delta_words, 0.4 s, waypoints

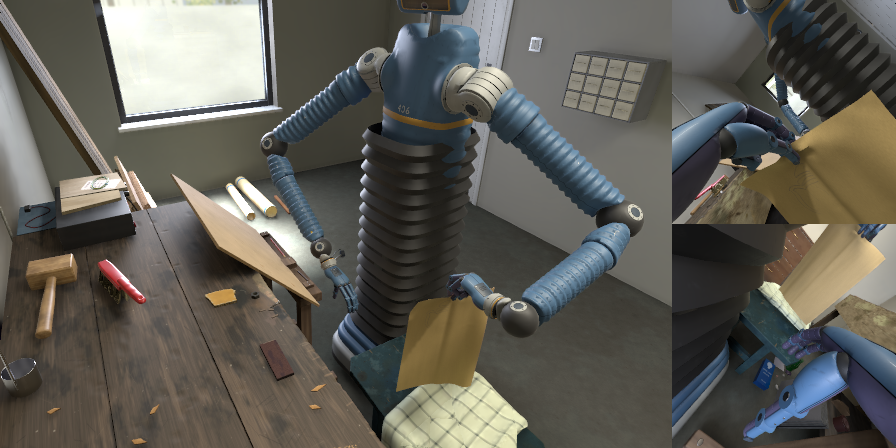R 43 1112 1372, 12 98 -17, 56 -21 -80, 116, tips 15 -27 139, 23 111 142, 6 111 142, -11 112 137. L 349 780 1000, -35 71 61, 36 70 -62, 0, tips 14 -35 143, 24 -45 142, 6 -48 143, -9 -35 59. Camera 1569, 0 48 88, 100 -1 0

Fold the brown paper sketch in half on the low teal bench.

R right 0t500501500i500500500r500500500 L left 40 up 2 away 69 tipaway 0t501491499i499503499m500505497r500501500
